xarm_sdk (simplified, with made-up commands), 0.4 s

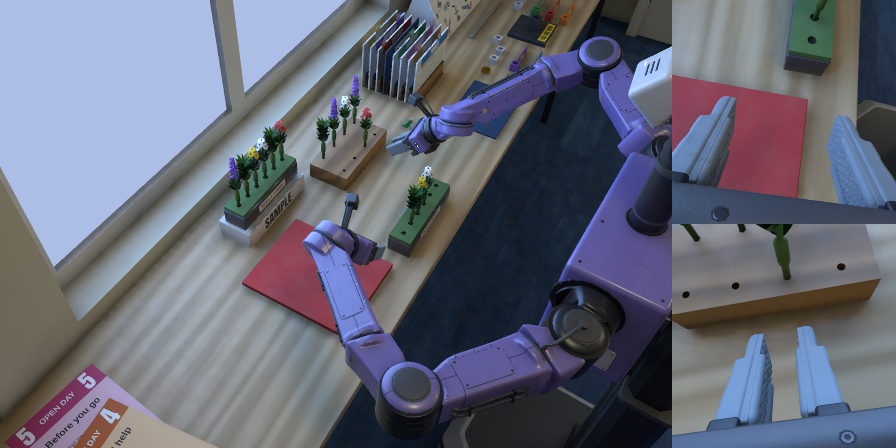R 646 -192 95, 70 5 -71, 8 -100 0, 22. L 516 158 147, 5 -69 -72, -100 -7 0, 68. Base. Camera 75 909 1225, 37 -54 -76, -82 -57 1
right.set_servo_cartesian([646.2, -192.3, 95.5, 179.7, -44.6, 4.7])
right.set_gripper_position(195)
left.set_servo_cartesian([516.5, 157.6, 147.0, -179.8, -44.0, -86.2])
left.set_gripper_position(616)
base.move(0.0, 0.0, 0.0)

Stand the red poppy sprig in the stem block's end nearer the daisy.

right.set_servo_cartesian([692.3, -196.9, 96.3, 180.0, -45.0, 4.1])
left.set_servo_cartesian([516.3, 157.7, 147.0, -179.8, -44.0, -86.2])
